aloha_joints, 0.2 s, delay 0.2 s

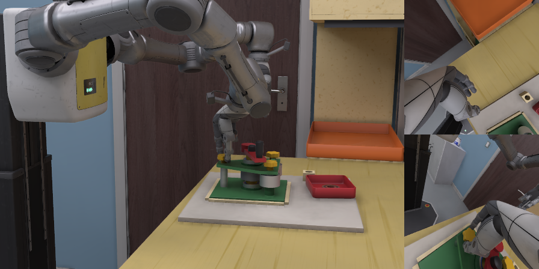R joints 96 46 -115 103 -31 35 92, 474 -10 107, -1 2 -100, -45 89 2, 18, tips 14 24 134, 17 69 136, 7 47 80, -11 44 71. L joints 43 71 -30 123 93 -99 148, 547 289 188, 0 -71 -71, 0 -71 71, 30, tips 15 -27 135, 26 -74 136, 7 -74 135, -11 -43 71. Torso joints 744. Base. Camera 675 -1395 411, -18 97 -18, 98 18 0
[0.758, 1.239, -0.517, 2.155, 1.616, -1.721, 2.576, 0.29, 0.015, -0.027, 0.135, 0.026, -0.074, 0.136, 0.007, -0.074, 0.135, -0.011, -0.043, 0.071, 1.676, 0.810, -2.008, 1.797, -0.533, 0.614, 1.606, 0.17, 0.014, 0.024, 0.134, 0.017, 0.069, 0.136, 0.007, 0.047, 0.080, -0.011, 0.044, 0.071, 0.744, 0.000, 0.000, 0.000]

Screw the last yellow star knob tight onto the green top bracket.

[0.758, 1.240, -0.516, 2.158, 1.617, -1.721, 2.578, 0.29, 0.015, -0.028, 0.135, 0.026, -0.074, 0.136, 0.007, -0.074, 0.135, -0.011, -0.044, 0.070, 1.771, 0.850, -2.153, 1.961, -0.532, 0.232, 1.929, 0.01, 0.019, 0.066, 0.119, 0.024, 0.031, 0.117, 0.007, 0.047, 0.075, -0.011, 0.044, 0.066, 0.744, 0.000, 0.000, 0.000]
